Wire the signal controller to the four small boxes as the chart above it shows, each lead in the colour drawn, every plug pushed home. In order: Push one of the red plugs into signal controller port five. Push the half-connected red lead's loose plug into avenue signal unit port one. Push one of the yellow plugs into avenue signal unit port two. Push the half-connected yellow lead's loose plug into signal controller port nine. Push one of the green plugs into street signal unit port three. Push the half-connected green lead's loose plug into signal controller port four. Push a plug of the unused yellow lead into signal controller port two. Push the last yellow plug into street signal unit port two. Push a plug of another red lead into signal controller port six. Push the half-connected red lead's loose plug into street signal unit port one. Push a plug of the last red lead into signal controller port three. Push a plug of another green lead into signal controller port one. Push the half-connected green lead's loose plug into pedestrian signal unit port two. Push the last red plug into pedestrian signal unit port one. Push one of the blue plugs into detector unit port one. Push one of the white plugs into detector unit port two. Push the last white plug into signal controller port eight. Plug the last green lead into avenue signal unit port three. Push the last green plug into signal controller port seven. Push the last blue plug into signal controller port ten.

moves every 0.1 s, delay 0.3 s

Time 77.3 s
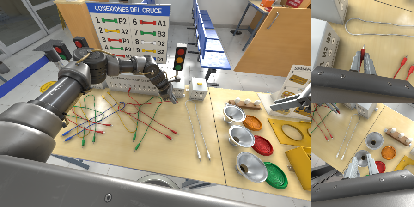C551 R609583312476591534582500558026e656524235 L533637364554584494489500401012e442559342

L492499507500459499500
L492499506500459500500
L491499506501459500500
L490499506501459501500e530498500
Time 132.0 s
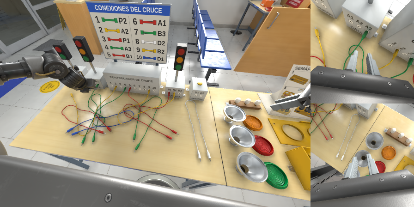C551 R609583312476591534582500558026e656524235 L396632386488584553597500523025e365548308

L439513496500479501500
L451519497500483500500
L470521498500489500500
L488520499
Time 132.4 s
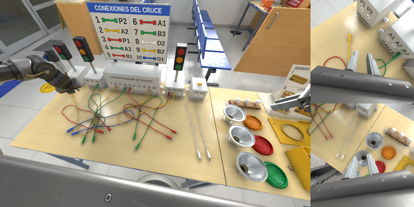C551 R609583312476591534582500558026e656524235 L368635385471584546585500553025e361550304

L499513500
L501505500
hold
hold
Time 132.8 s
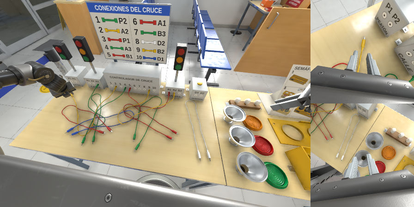C551 R609583312476591534582500558026e656524235 L360643385467584543579500561025e362554304

hold
L495504507e505500506
L489509515e508503511
L485514520e511507514
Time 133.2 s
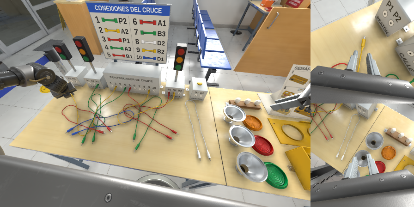C551 R609583312476591534582500558026e656524235 L360643385467584543579500561025e362554305

L484519519e514511516
L489519513
L496516506
L499509500
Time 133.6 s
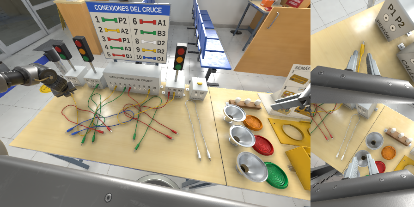C551 R609583312476591535582500558026e656524235 L355648391467584543579500561025e366556310

hold
hold
hold
L500500501500500500475
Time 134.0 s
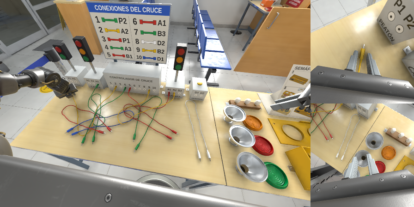C551 R609583312476591534582500558026e656524235 L354652393467584543579500561025e368559312

hold
hold
hold
hold
hold
